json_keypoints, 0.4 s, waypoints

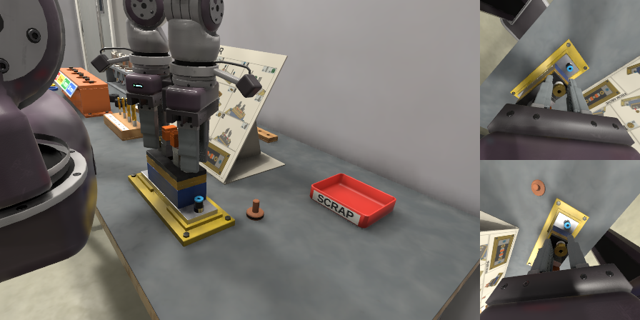R 304 -55 112, 0 0 -100, -77 -63 0, 30. L 289 66 112, 1 1 -100, 77 64 1, 30. Base. Camera 90 -442 317, 57 71 -42, 80 -60 6
{"right": {"points": [304.7, -55.1, 232.1, 323.9, -38.7, 112.2, 285.0, -70.6, 112.1]}, "left": {"points": [288.3, 64.8, 231.6, 308.1, 81.7, 111.8, 270.0, 49.8, 111.4]}, "base": [0.0, 0.0, 0.000]}

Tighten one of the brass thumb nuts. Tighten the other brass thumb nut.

{"right": {"points": [304.4, -56.0, 232.5, 312.5, -50.1, 112.5, 295.2, -60.7, 112.6]}, "left": {"points": [290.6, 66.1, 231.5, 298.6, 72.5, 111.5, 281.7, 61.9, 111.5]}}
